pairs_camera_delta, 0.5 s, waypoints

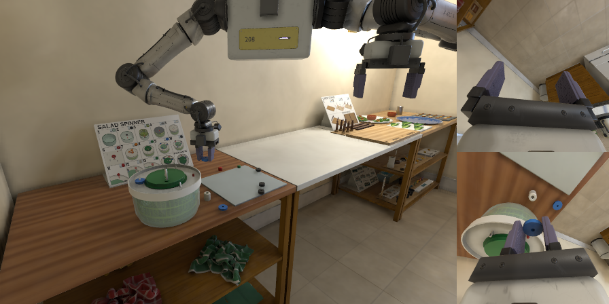R -86 18 927, 2 95 32, 96 7 -26, 33. L 347 -134 545, 1 95 32, 98 4 -17, 94. Base. Camera 498, -1 -95 -32

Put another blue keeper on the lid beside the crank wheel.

R: position x=-117 y=-10 z=-5 rotation rx=-0.1 ry=-3.4 rz=-0.9 grip=-33 | L: position x=+0 y=+0 z=+0 | base forward=+0 left=+0 turn_left=+0.0
